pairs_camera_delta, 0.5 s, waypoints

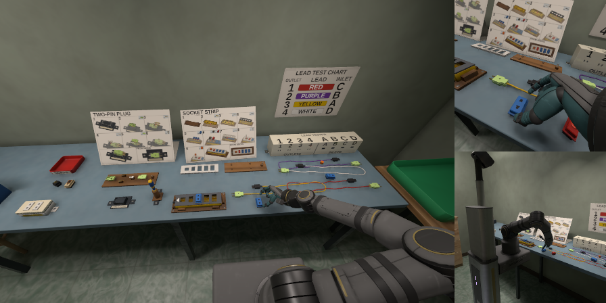R 164 217 771, -58 62 53, -6 -68 73, 33, tips 13 8 105, 13 70 106, 5 36 62. Base. Camera 724, 0 -73 -68

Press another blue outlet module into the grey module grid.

position x=-11 y=+11 z=+9 grip=+1 thumb thumb_x=+0 thumb_y=+0 thumb_z=+0 index index_x=+0 index_y=+0 index_z=+0 middle middle_x=+0 middle_y=+0 middle_z=+0 | base forward=+0 left=+0 turn_left=+0.0
